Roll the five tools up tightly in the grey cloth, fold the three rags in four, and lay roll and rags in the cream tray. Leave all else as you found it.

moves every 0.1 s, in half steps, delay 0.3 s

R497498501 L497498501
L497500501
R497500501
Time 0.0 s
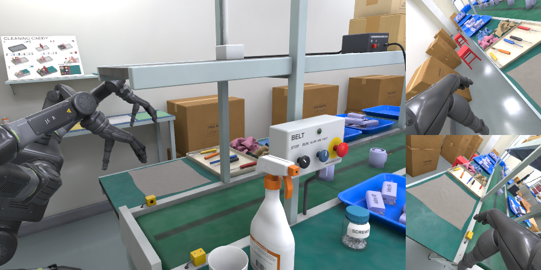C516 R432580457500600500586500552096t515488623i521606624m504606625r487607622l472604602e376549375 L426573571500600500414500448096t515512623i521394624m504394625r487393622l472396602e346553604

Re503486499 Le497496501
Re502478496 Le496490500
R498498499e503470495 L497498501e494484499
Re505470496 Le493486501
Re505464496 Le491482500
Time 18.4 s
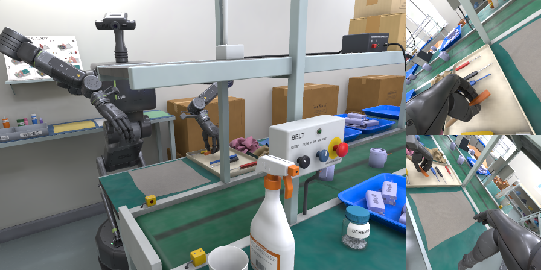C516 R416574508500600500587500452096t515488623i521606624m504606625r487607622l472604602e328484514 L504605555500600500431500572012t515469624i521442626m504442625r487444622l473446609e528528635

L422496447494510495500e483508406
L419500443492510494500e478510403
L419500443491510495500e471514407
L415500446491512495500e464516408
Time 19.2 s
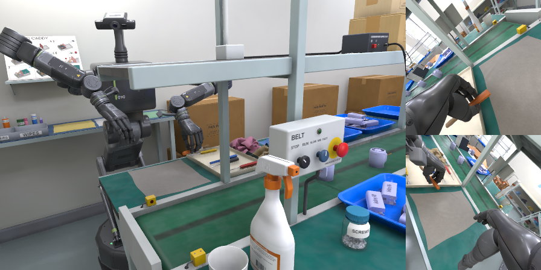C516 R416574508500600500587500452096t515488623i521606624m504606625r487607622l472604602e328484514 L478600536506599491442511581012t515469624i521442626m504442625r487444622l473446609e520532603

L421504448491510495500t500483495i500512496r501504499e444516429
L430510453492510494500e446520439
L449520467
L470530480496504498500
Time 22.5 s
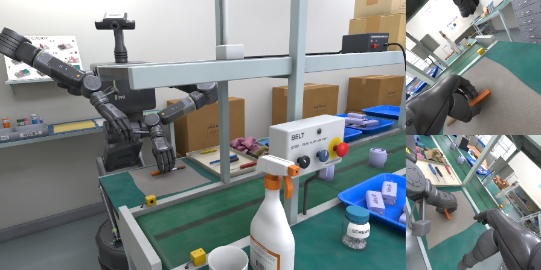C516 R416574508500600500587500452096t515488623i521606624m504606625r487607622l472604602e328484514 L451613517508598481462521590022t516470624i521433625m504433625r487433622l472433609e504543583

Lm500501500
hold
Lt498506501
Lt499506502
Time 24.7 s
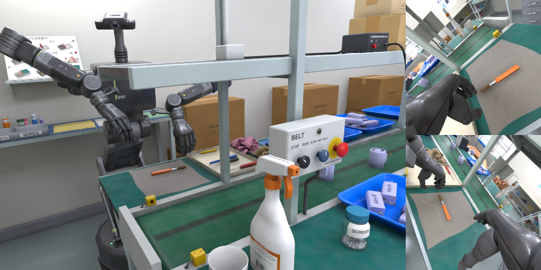C516 R416574508500600500587500452096t515488623i521606624m504606625r487607622l472604602e328484514 L474600542499600502455498589033t515478625i521430625m504429625r488429621l472427609e524527613

L563498566511498505500e512484596
L559502561511498505500
L550508552509498505500
L541516539
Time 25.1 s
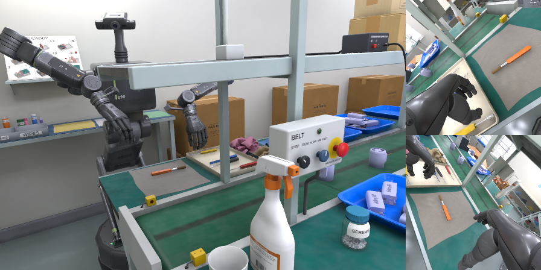C516 R416574508500600500587500452096t515488623i521606624m504606625r487607622l472604602e328484514 L487600556495599510454488588033t515478625i521430625m504429625r488429621l472427609e528524633

L533524528
L524526519
L518522514
L511514510
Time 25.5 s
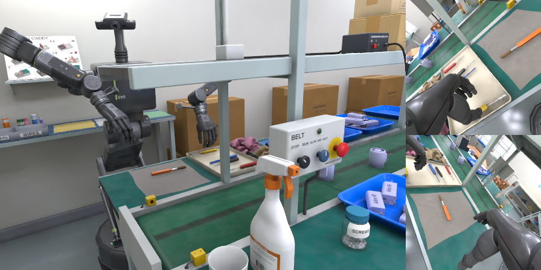C516 R416574508500600500587500452096t515488623i521606624m504606625r487607622l472604602e328484514 L497602566492599515454483587033t515478625i521430625m504429625r488429621l472427609e528525646

L504506505
hold
hold
hold
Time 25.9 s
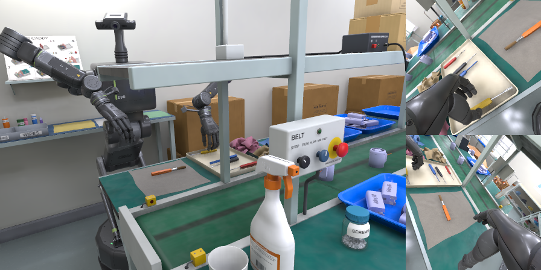C516 R416574508500600500587500452096t515488623i521606624m504606625r487607622l472604602e328484514 L500607569492599515454483587033t515478625i521430625m504429625r488429621l472427609e528526649

hold
hold
L496498498
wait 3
L497500501
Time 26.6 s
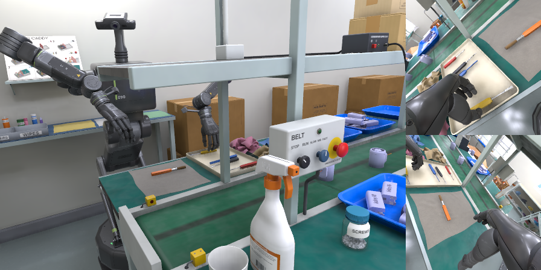C516 R416574508500600500587500452096t515488623i521606624m504606625r487607622l472604602e328484514 L500607568492599515454483587033t515478625i521430625m504429625r488429621l472427609e528526648

L497504501
L498510499
L500514500
L501516498
L501514498496500498500
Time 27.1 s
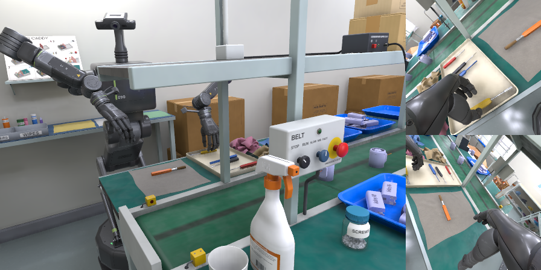C516 R416574508500600500587500452096t515488623i521606624m504606625r487607622l472604602e328484514 L500607568492599515454483587033t515478625i521430625m504429625r488429621l472427609e528527647

L502512496492498494500
L503508495487498491500
L504506493484500492500
L503506495484500492500
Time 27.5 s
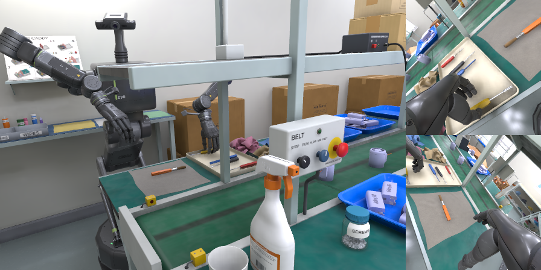C516 R416574508500600500587500452096t515488623i521606624m504606625r487607622l472604602e328484514 L500611568493599514454485587033t515478625i521430625m504429625r488429621l472427609e528528647

L502506496486500493500
L501502498489500495500
hold
hold
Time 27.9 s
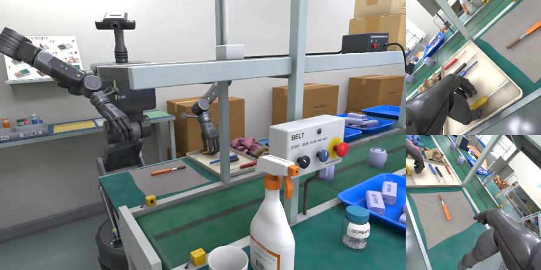C516 R416574508500600500587500452096t515488623i521606624m504606625r487607622l472604602e328484514 L501613566499600503453496588033t515478625i521430625m504429625r488429621l472427609e527531648

hold
hold
hold
L500500500
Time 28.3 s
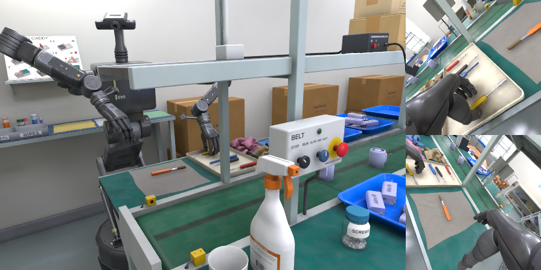C516 R416574508500600500587500452096t515488623i521606624m504606625r487607622l472604602e328484514 L501613566500600500453500588033t515478625i521430625m504429625r488429621l472427609e527531649

hold
hold
Lt500498499
Lt500494500i500504500m500505500r500505500l500505500
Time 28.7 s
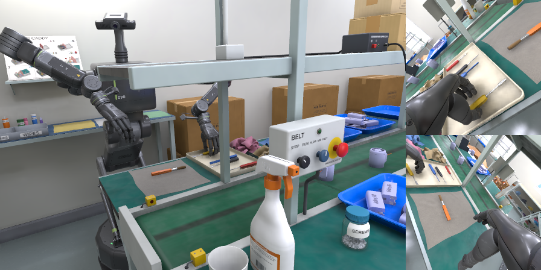C516 R416574508500600500587500452096t515488623i521606624m504606625r487607622l472604602e328484514 L501613566500600500453500588033t515478625i521430625m504429625r488429621l472427609e527531649

hold
Li500505500r500505500l500505500
Lt500494500i500505500m500505500r500505500l500506500
Lt500494499i500505500m500505500r500505500l500506500
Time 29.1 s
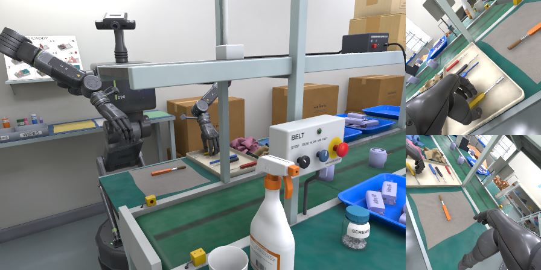C516 R416574508500600500587500452096t515488623i521606624m504606625r487607622l472604602e328484514 L501613566500600500453500588029t515475624i521431625m504431625r488431622l472429610e527531649

Lt500494499i500505500m500505500r500505500l501506500
Lt500494500i500505500m500505500r500505500l501506500
Lt500498500i500501500m500505500r500505500l500506500
L499500502t500501500m500505500r500505500l500506500
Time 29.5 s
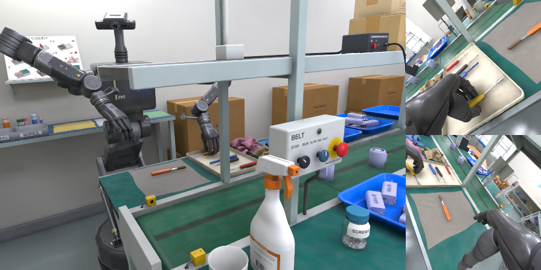C516 R416574509500600500587500452096t515488623i521606624m504606625r487607622l472604602e328484514 L501613566500600500453500588017t515470624i521437625m504437625r488438622l472436610e527531649

Lt501495498i500504499m500501499r500504500l500502500
Lt501487496i499507498m500501498
Lt501481494i499509497m500502498
Li499509497r500503499
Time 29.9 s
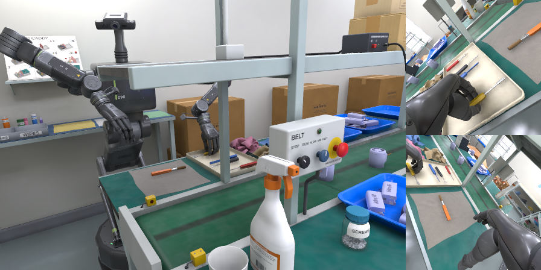C516 R416574508500600500587500452096t515488623i521606624m504606625r487607622l472604602e328484514 L502613566500600500453500588014t515470625i521439626m504441626r488443622l472444610e527531649

Lm500504499
Li500510497
Lr501504499
hold
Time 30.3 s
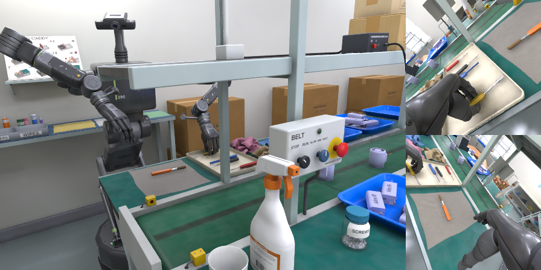C516 R416574508500600500587500452096t515488623i521606624m504606625r487607622l472604602e328484514 L501613566500600500453500588012t515467624i521439625m504441625r487444622l472443610e527531649

L500498500
L498488499
L498472499500502500500e500484504
L497454496
L495446493500502500500
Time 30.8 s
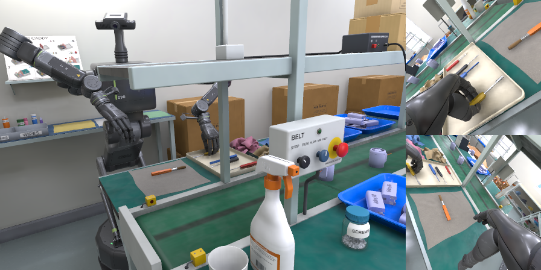C516 R416574508500600500587500452096t515488623i521606624m504606625r487607622l472604602e328484514 L502613566500600500453500588012t516467624i521439626m504441625r488445622l472443610e527531649

L488448485500502500500
L480456474502504501500
L464472452505506503500
L450488434507506504500e503490398
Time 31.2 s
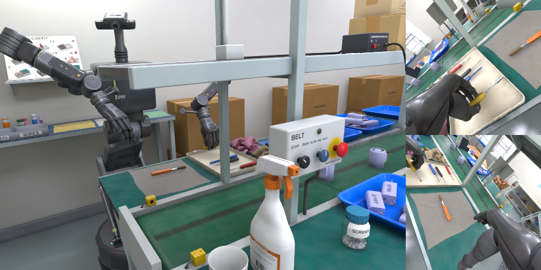C516 R416574509500600500587500452096t515488623i521606624m504606625r487607622l472604602e328484514 L501603564500600500454500589012t516467624i521439626m504441625r488445622l472443610e527527650

L442496424508506502500e496492379
L441498423508506502500e488492379
L439500422507506504500e481496387
L438500423509506505500t499483495e476498393
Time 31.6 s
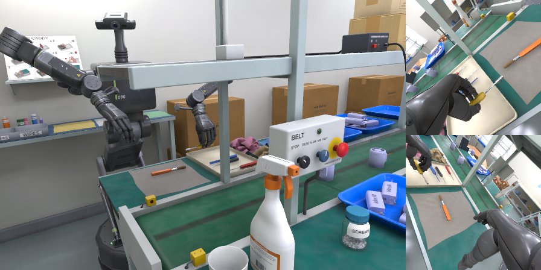C516 R416574508500600500587500452096t515488623i521606624m504606625r487607622l472604602e328484514 L492600553499600504458495590012t516467624i521439626m504441625r488445622l472443610e528525633

L440498424507506504500e469498399
L440498424507506504500e462500402
L440498424507506504500e456500406
L440500424507506504500e450502409
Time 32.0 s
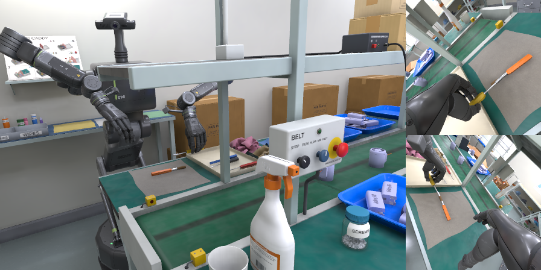C516 R416574508500600500587500452096t515488623i521606624m504606625r487607622l472604602e328484514 L480601537496599511462489592012t515467624i521439626m504441625r488445622l472443610e523525611

L442500425508506502500
L444504429507506504500
L452512444505504503500
L465522462
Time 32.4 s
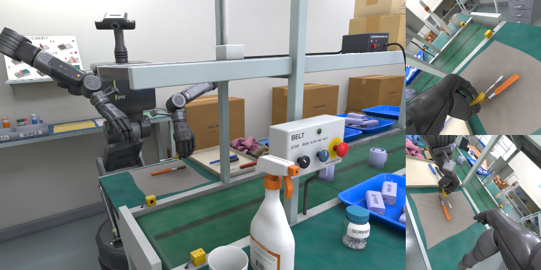C516 R416574508500600500587500452096t515488623i521606624m504606625r487607622l472604602e328483514 L468601522495598517466482592012t515467625i521439626m504441625r488445622l472443610e514525593

L476532477
L486538488
L492532494
L495524497
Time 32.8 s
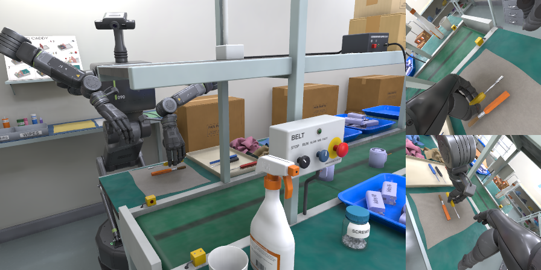C516 R416574508500600500587500452096t515488623i521606624m504606625r487607622l472604602e328484514 L461605512494598520468479592012t515467625i521439626m504441625r488445622l472443610e506529583

Le494502495
hold
hold
hold
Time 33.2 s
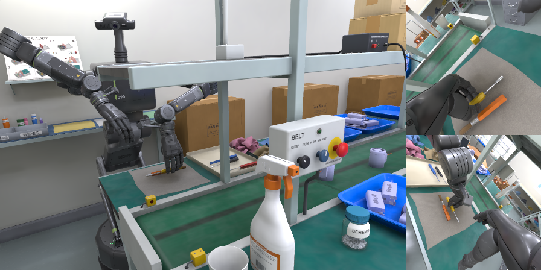C516 R416574508500600500587500452096t515488623i521606624m504606625r487607622l472604602e328483514 L459611511494598520468479592012t515467625i521439626m504441625r488445622l472443610e504532581

hold
L501498503
Lt498484495m500503499r500504498
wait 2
L502506501
L502514501
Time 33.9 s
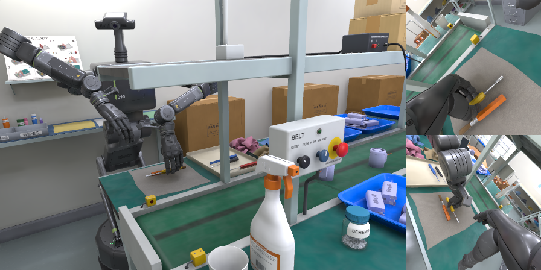C516 R416574508500600500587500452096t515488623i521606624m504606625r487607622l472604602e328483514 L459611511494598519468480592012t515467625i521440626m504441625r487445622l472443610e504532581

L501512503
L501504503
hold
hold
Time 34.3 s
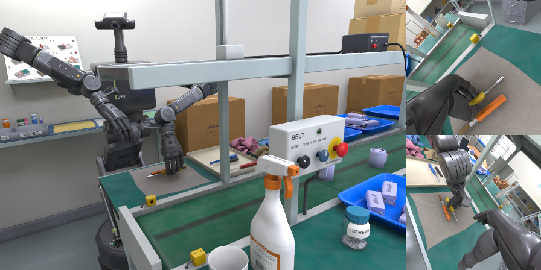C516 R416574508500600500587500452096t515488623i521606624m504606625r487607622l472604602e328484514 L459613511494598519468480592012t515468625i521440626m504441625r487445622l472443610e504533581

Lt499491497i500505498m500501499r501502499
Lt500499500i500501500m500501500r500501500
Lt500501500i500499500m500499500r500499500l500499500
Lt500501500i500498500m500498500r500498500l500498500
Lt500502500i500497500m500497500r500497500l500497500
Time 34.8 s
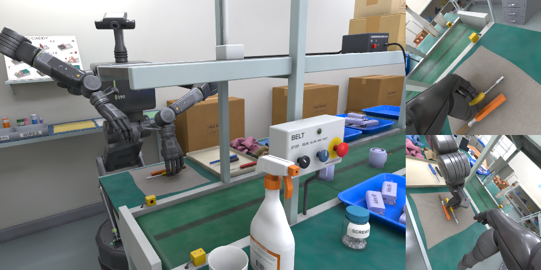C516 R416574508500600500587500452096t515488623i521606624m504606625r487607622l472604602e328483514 L459613511494598519468480592013t515468625i522440625m504441625r487444622l472443610e504533581

Lt500502500i500497500m500497500r500497500l500496500
Lt500503500i500497500m500495500r500492500l500493500
Lr500492500l500493500
Lt500501500l500494500
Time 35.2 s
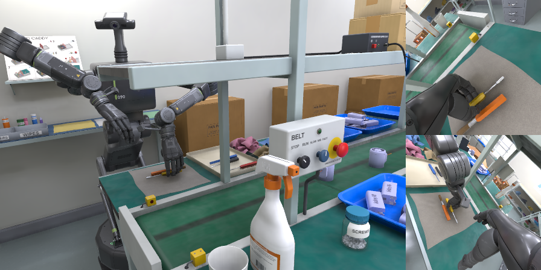C516 R416574508500600500587500452096t515488623i521606624m504606625r487607622l472604602e328483514 L459613511494598519468480592017t515470625i522437626m504439625r487442622l472441610e504533581

hold
Lt500499500
hold
hold
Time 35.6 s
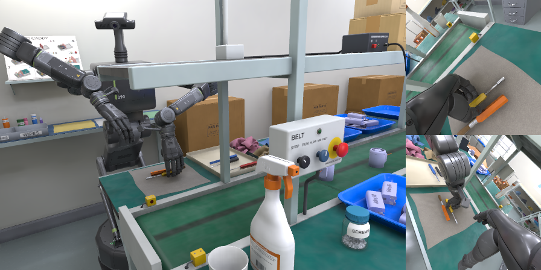C516 R416574508500600500587500452096t515488623i521606624m504606625r487607622l472604602e328483514 L459613511494598519468480592023t515473625i522435626m504434625r487434622l472433610e504533581

L501486503
L503474504498498499500
L504458505496496500500
L505450507494494499500
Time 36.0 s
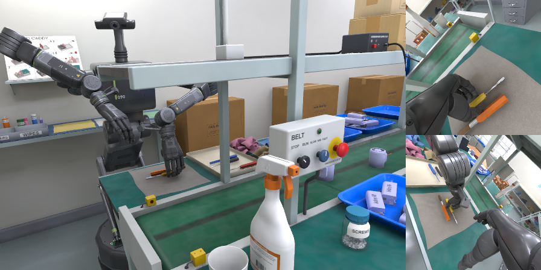C516 R416574508500600500587500452096t515488623i521606624m504606625r487607622l472604602e328484514 L459612511494598519468480592022t515472625i522435626m504434625r487434622l472432610e504533581

L516450513493492496500
L530460520493492496500e524472523
L551476533495492497500e537478541
L569488542495492497500e543486553
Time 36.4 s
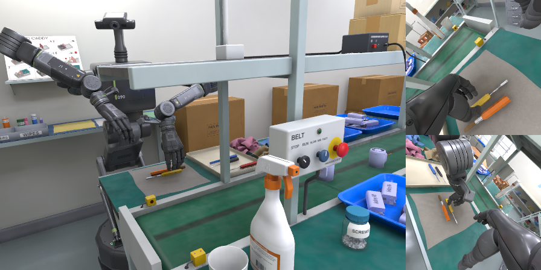C516 R416574508500600500587500452096t515488623i521606624m504606625r487607622l472604602e328483514 L461604512494599515464484592022t515472625i522435626m504434625r487434622l472432610e507528584

L579496547495492497500
L580498545495494497500
L582498546495492497500
L581498548495492497500e537496573
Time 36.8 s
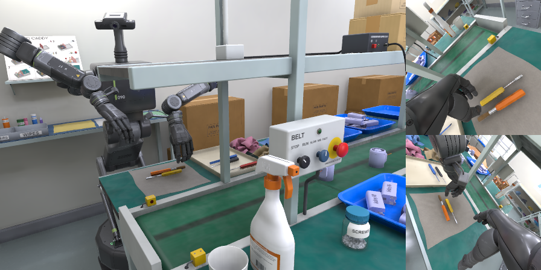C516 R416574508500600500588500452096t515488623i521606624m504606625r487607622l472604602e328483514 L473601519496599511458488590022t515472625i522435626m504434625r487434622l472432610e515525594

L579498547495492497500e535494576
L577498546495492497500e531496576
L580500545495492497500e526498576
L580498545495492497500e522496576
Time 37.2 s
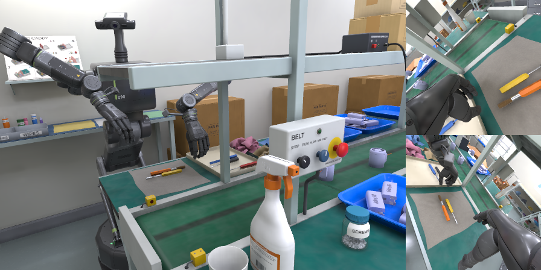C516 R416574508500600500587500452096t515488623i521606624m504606625r487607622l472604602e328484514 L489601528497600507454493588022t515472625i522435626m504434625r487434622l472432610e523525609

L580498545495492497500
L577498546495492497500
L569504542496494495500
L559512534496496495500
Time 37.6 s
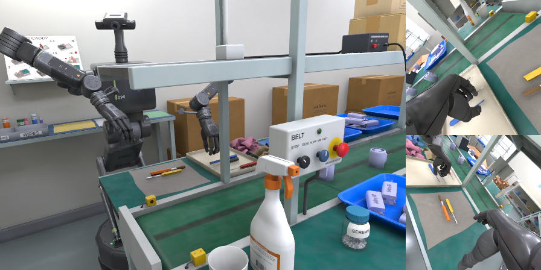C516 R416574508500600500587500452096t515488623i521606624m504606625r487607622l472604602e328484514 L506601537498600503448497586022t515472625i522435626m504434625r487434622l472432610e527524624

L541522525
L528528519500498500500
L519526512
L513520509
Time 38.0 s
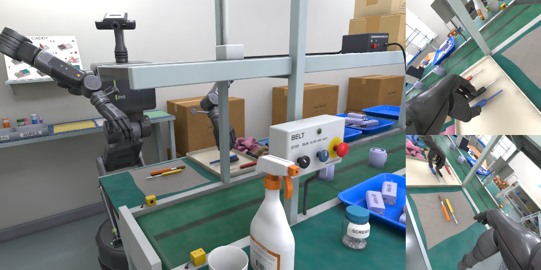C516 R416574508500600500587500452096t515488623i521606624m504606625r487607622l472604602e328484514 L518603544500600500446500584022t515472625i522435626m504434625r487434622l472432610e528526635

L505510507
L501502503
Le500494496
hold
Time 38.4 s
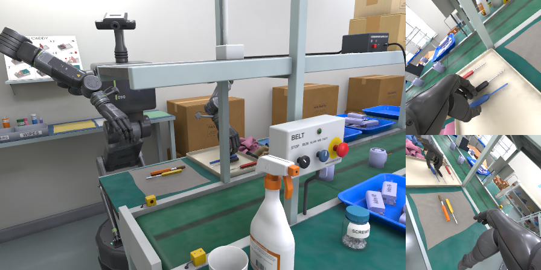C516 R416574508500600500587500452096t515488623i521606624m504606625r487607622l472604602e328484514 L521608546500600500445500584022t515472625i522435626m504434625r487434622l472432610e528528637

hold
L499498502
hold
hold
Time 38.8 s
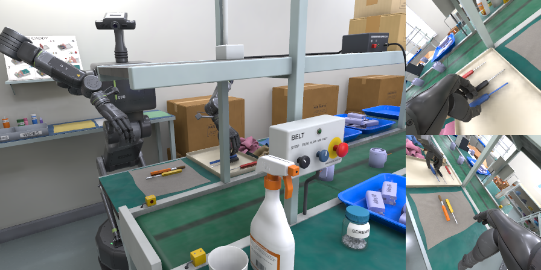C516 R416574508500600500587500452096t515488623i521606624m504606625r487607622l472604602e328484514 L521608546500600500445500584022t515472625i522435626m504434625r487434622l472432610e528527636

L497498501
L496498500
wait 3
L500508500
L501516498
L501522498
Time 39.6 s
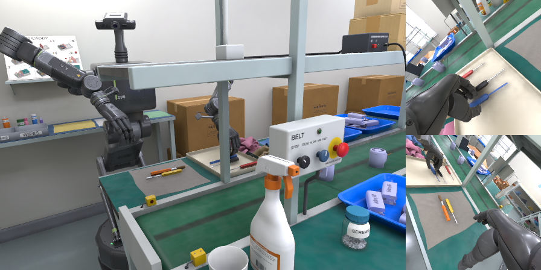C516 R416574508500600500587500452096t515488623i521606624m504606625r487607622l472604602e328484514 L521608546500600500445500584022t515472625i522435626m504434625r487434622l472432610e528527636

L499520497
L498514499
hold
L498508504
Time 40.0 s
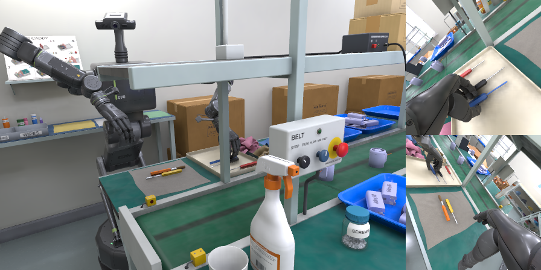C516 R416574508500600500587500452096t515488623i521606624m504606625r487607622l472604602e328484514 L521612545500600500445500584021t515472625i522435626m504436625r487434622l472432610e528529635

Lm500498501
hold
Lt500493500i499506500m500503501r500507499l500506500
hold
Lt500493500i500506500m500504501l500506500
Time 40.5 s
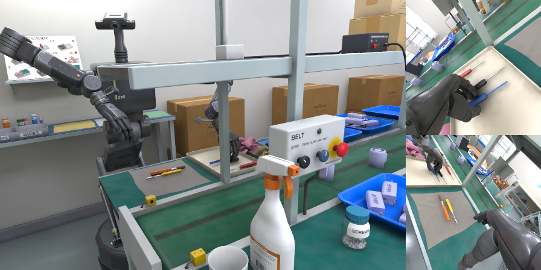C516 R416574509500600500587500452096t515488623i521606624m504606625r487607622l472604602e328484514 L521612545501600499445501584021t515472625i522435626m504436624r487434622l472432610e528530635

Lt500498499m500499500r500505500l500506500
Lt501492497i500505498m500500499r500504500
Lt501485495i499508497m500502499r501501500
Lt502480493i499510496m500504499r501502499
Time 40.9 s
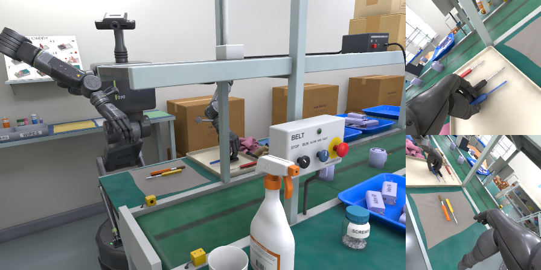C516 R416574508500600500587500452096t515488623i521606624m504606625r487607622l472604602e328484514 L521612545501600499445501584013t515467625i521439626m504439625r487440621l472439610e528530635

hold
Lt502482494
hold
hold
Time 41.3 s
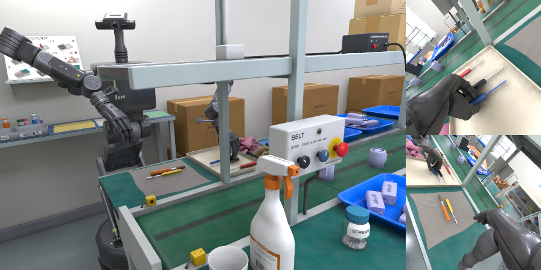C516 R416574508500600500587500452096t515488623i521606624m504606625r487607622l472604602e328484514 L521612545501600500446501584011t515466624i521440626m504440625r488441621l472442610e528530634

L498492504
L496478503
L497458501
L494446499
L483446498e501474503
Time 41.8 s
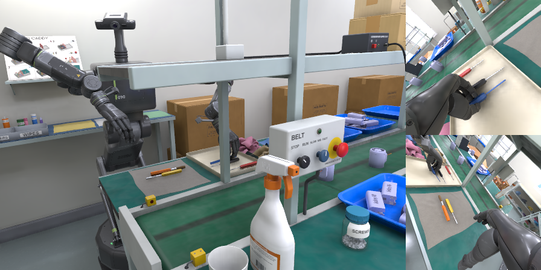C516 R416574508500600500587500452096t515488623i521606624m504606625r487607622l472604602e328484514 L521611546500600500445500584011t515465624i521439626m504439625r488442621l472442610e528529635

L472454493500502500500
L449468481500504500500
L429484468500506500500
L414494461500506500500
